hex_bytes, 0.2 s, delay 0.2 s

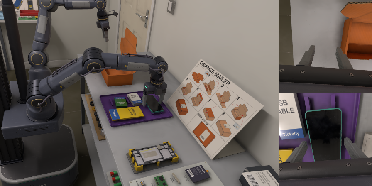R 155 673 958, 0 100 0, 92 0 38, 90. L -163 517 1429, 16 98 6, 35 0 -94, 51. Base. Camera 1479, 7 54 84, 99 -12 0

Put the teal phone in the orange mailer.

7FD7FC8018078037FE9488008008008008008008A7800800800
